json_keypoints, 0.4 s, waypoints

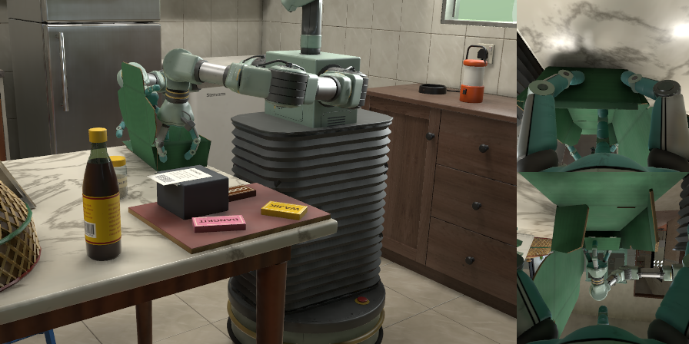R 498 -128 88, 7 89 -44, -85 28 44, 142, tips 0 -109 127, 95 55 129, -94 55 129. L 542 105 48, 0 -21 -98, 88 46 -10, 60, tips 0 38 147, 33 -19 146, -33 -19 147. Base. Camera 1194 1570 453, -51 -81 -27, -85 53 2
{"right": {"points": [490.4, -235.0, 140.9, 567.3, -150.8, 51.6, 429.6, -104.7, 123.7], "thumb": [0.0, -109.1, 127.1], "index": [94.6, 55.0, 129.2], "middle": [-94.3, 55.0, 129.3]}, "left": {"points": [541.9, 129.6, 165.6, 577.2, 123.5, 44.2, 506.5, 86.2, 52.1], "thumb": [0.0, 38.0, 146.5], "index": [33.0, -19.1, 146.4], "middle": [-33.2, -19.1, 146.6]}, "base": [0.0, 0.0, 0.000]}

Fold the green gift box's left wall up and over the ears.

{"right": {"points": [491.1, -199.8, 138.9, 568.5, -113.5, 52.1, 431.4, -68.5, 126.0], "thumb": [0.0, -108.6, 127.7], "index": [95.4, 55.1, 128.6], "middle": [-95.2, 55.6, 128.3]}, "left": {"points": [542.0, 129.5, 161.1, 570.3, 121.4, 40.3, 512.6, 90.8, 46.6], "thumb": [0.0, 37.8, 146.5], "index": [32.1, -19.6, 146.4], "middle": [-26.4, -17.3, 145.8]}, "base": [-0.1, 0.0, 0.000]}
